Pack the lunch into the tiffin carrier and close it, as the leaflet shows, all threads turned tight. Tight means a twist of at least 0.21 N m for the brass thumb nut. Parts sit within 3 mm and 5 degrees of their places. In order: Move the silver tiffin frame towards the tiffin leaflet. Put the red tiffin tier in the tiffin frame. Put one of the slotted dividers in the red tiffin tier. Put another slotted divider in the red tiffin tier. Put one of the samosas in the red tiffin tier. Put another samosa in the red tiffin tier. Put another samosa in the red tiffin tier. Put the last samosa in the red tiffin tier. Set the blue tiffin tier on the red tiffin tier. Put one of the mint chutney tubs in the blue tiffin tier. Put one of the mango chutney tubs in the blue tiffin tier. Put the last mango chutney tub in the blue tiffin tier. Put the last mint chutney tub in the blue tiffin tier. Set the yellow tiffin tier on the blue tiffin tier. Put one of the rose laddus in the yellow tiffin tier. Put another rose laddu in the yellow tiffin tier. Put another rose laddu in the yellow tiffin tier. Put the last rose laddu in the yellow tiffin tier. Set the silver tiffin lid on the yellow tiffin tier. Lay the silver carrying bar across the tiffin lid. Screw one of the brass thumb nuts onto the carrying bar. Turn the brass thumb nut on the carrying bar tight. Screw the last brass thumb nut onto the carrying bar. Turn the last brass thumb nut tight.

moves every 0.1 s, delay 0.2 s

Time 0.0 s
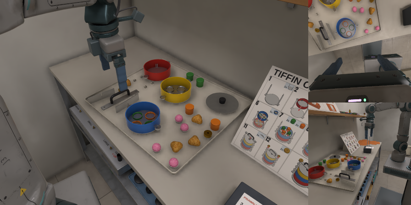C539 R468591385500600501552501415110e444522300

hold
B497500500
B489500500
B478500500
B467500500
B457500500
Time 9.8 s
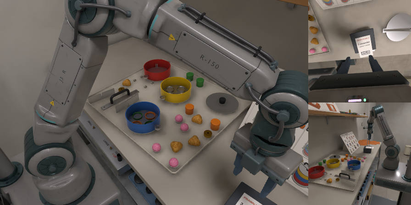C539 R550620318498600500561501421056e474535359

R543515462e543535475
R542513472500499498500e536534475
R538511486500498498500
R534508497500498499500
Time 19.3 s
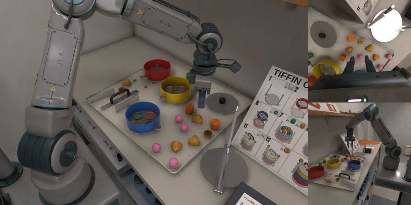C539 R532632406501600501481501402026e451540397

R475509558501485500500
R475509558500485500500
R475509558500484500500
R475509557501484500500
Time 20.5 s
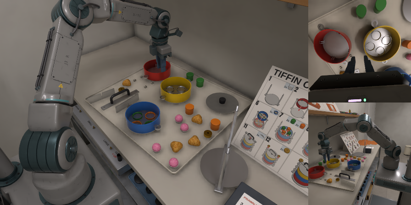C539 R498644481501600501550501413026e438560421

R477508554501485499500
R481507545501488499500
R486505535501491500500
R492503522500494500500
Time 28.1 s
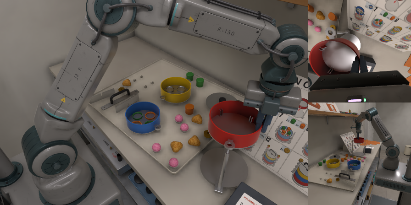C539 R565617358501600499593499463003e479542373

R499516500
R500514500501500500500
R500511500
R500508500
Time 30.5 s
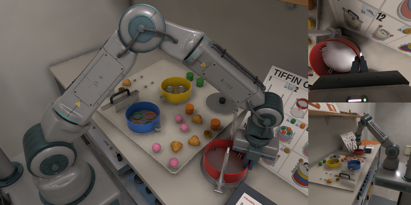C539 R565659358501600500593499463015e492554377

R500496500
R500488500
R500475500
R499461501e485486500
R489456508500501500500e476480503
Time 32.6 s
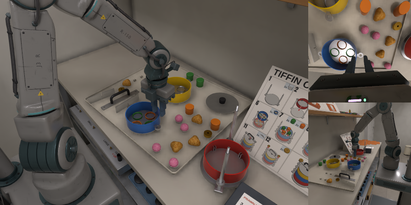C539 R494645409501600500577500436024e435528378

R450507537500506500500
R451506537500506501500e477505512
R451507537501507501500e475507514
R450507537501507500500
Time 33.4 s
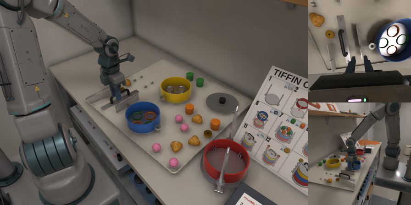C539 R450651440500600500563500422024e415532386

R466504525500505500500e477512511
R476503517e486509508
R487502510501501501500e493504504
R494501504501501501500e497502502
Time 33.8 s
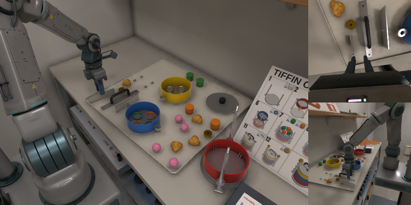C539 R431654453500600500556500417024e404538392

R498500501e499501501
R500500501500500500500
hold
hold
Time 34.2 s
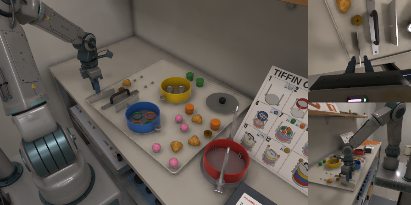C539 R427654456499600501555501416024e402539393

R500506499
R500512499
R500518500
R501520500499500499500
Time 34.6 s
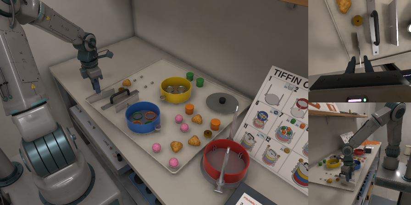C539 R428655456499600501555501416024e402539394

R501516499
R500510500
hold
R500501500
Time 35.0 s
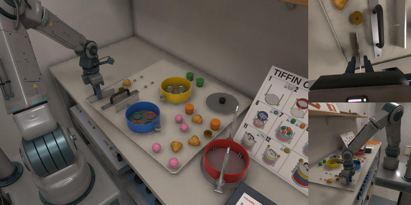C539 R428663456500600500555500416024e401543399

R501500500500500500476
hold
hold
hold
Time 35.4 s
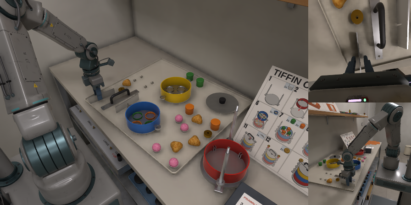C539 R428664456500600500555500416013e401543399

hold
hold
R500492500
R501483499
R505470495500499500500
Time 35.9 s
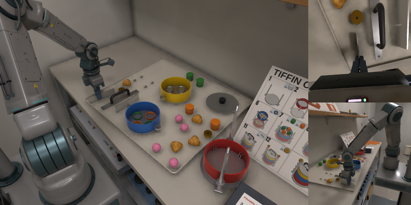C539 R428664456500600500555500416002e401543400

R512462490500496500500
R526470478500491500500
R541483467500487500500
R548492462500485500500e529484480
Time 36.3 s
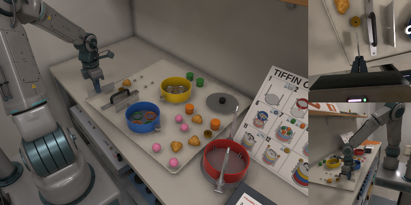C539 R430652454500600500557500418002e404537392

R549496461500484500500e527488482
R548497461499483500500e527490483
R549496461499484500500e526492483
R549496461500484500500e524493485
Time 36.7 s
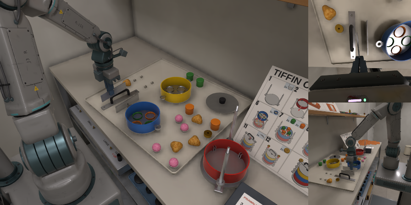C539 R449647439500600501573501432002e416530382

R548497462500484499500
R548497462500484499500
R549496462500484500500
R549496461499483500500
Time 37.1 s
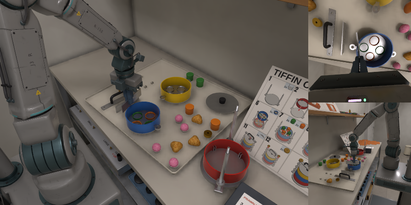C539 R471646423500600501588500452002e427527375

R549496461499483499500
R548497462500484499500
R549497462500484500500
R549497462500484500500e523506508
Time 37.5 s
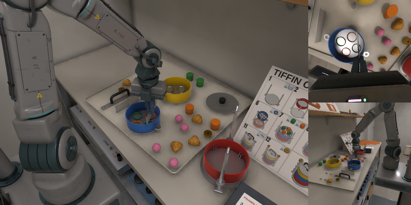C539 R492644406500600500597500475002e436526372

R549496462500484499500
R548496461500483499500
R549496461500483499500
R549496462500484500500
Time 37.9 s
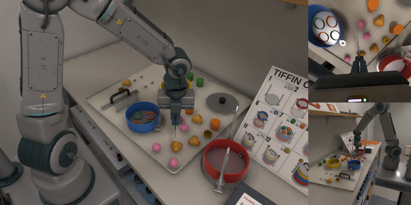C539 R514643390500600501600500498002e447529375

R549496462499484500500
R548497462500484499500e536515499
R545498464500485499500
R533505473500489499500
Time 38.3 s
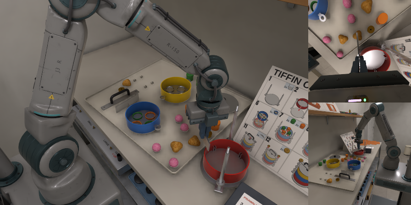C539 R535641373500600500597500522002e462533374

R521513483500493499500
R510514493500496499500
R503510499
R499505500
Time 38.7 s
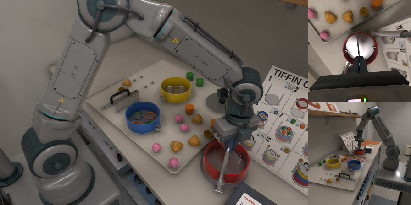C539 R550644361501600501592499539002e475540373

hold
hold
hold
R500505501499500502500
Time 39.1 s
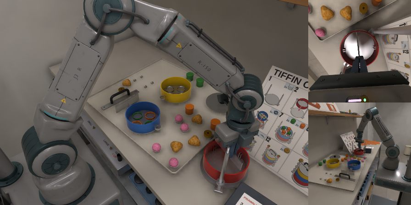C539 R551646361501600501592499540002e477541373

R500510501499500503500
R502515501498501504500
R502515501498501505500
R501512501498500505500
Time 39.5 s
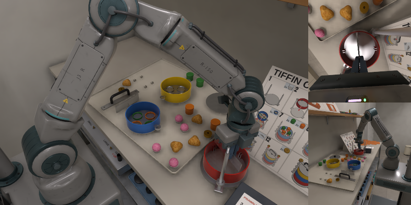C539 R551649361498600499592502540002e479542374

R500508500
R500504499500500501500
R499502499
hold
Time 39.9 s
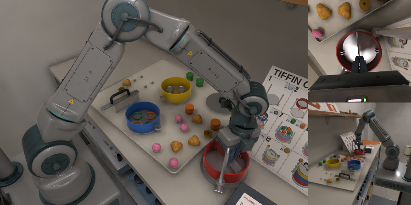C539 R551654361492600497592508539002e484547376

R498501500
hold
R499500499500500499500
R499500499502500495500
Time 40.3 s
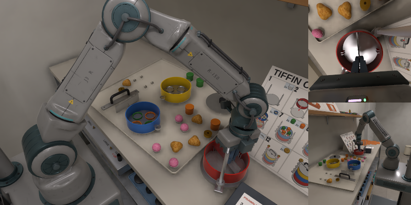C539 R551655361492600497592508539002e484547376

R500501500503500493500
R500501500502500495500
hold
hold
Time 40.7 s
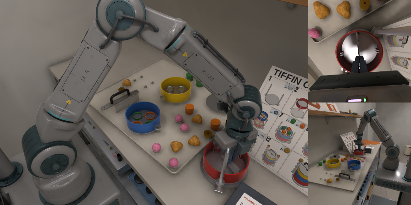C539 R551655361499600500592501539002e482545374

hold
R500505500
R500511500
R500512500
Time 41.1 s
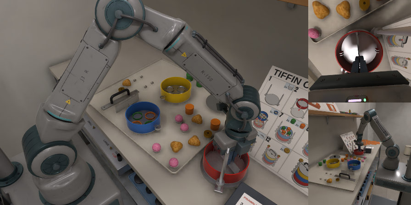C539 R551655361500600500592500539002e481544374

R500509500e504504504
Re502503504
hold
R500501500
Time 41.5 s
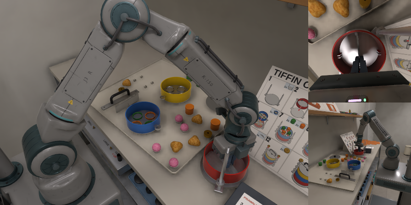C539 R551660361500600500592500539002e484546375

hold
R500501500500500500512
hold
hold
hold
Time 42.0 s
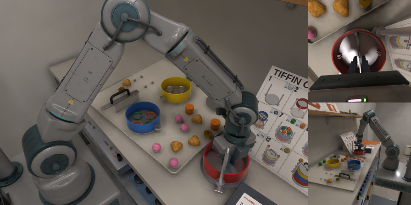C539 R551660361500600500592500539014e484546375

R500498500
R500492500
R499484500
R496471503500501500500
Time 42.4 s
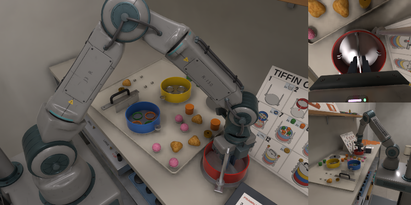C539 R551660361500600500592500539014e484546375

R492461508500503500500
R479462519500508500500
R467469530500513500510e457478505
R459476537500516500500e455480505
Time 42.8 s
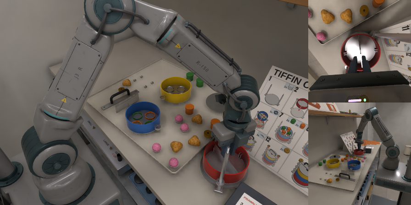C539 R548646363500600500593500536014e477541374

R457481539500516500500e456482501
R457484539500516501500
R456487539500517501500
R456491540500518500500
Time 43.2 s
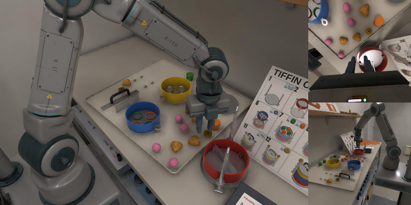C539 R530636379500600501599499514024e458532375

R455494540500518500500
R455498541500517501500
R456502541500517501500
R456506540500517500500e483499502
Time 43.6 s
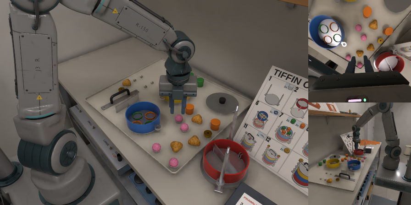C539 R511632396500600500599500488024e443526370

R456510540500518500500
R456514540500517501500
R457518539500517501500
R459521538500516500500
